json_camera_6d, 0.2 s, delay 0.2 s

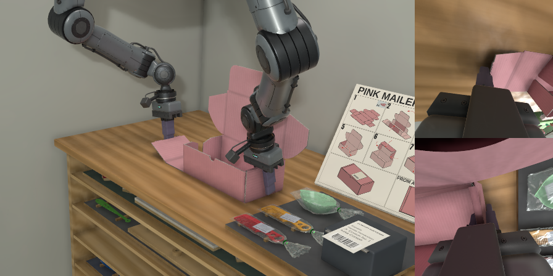R 154 128 1421, 15 87 47, 65 28 -71, 13. L -121 5 1724, 6 98 21, 64 12 -76, 0. Base. Camera 603, 4 -94 -33
{"right": {"position": [0.154, 0.128, 1.421], "rotation": [0.746, -0.416, 0.520, 0.648, 0.275, -0.710], "gripper": 0.013}, "left": {"position": [-0.121, 0.005, 1.724], "rotation": [0.763, -0.184, 0.620, 0.643, 0.120, -0.756], "gripper": 0.000}, "base": [0.000, 0.000, 0.000]}

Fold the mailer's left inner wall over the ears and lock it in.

{"right": {"position": [0.154, 0.131, 1.422], "rotation": [0.746, -0.418, 0.519, 0.648, 0.275, -0.710], "gripper": 0.010}, "left": {"position": [-0.098, -0.008, 1.691], "rotation": [0.766, -0.178, 0.618, 0.614, -0.083, -0.785], "gripper": 0.000}, "base": [0.000, 0.000, 0.000]}
